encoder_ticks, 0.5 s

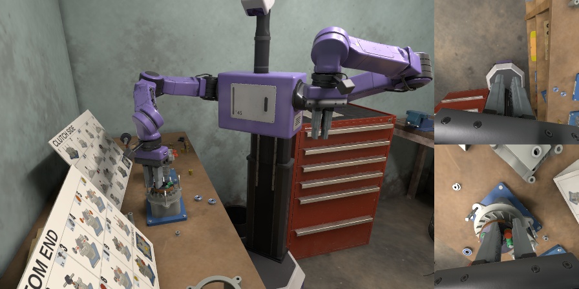R joints 101 26 70 78 -49 -93 -118, 579 -126 123, 0 0 -100, 25 -97 0, 22. L joints 155 68 46 112 -21 -124 -71, 420 330 317, 0 0 -100, 48 -88 0, 13. Torso joints 784. Base. Camera 1124 463 534, -79 -50 -34, -53 85 -1
3203,2348,2844,2931,1496,986,701,22,3812,2822,2575,3322,1807,642,1236,13,784,0,0,2048

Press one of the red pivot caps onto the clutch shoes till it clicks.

3213,2351,2845,2935,1505,978,705,18,3812,2822,2575,3321,1807,642,1236,13,784,0,0,2048
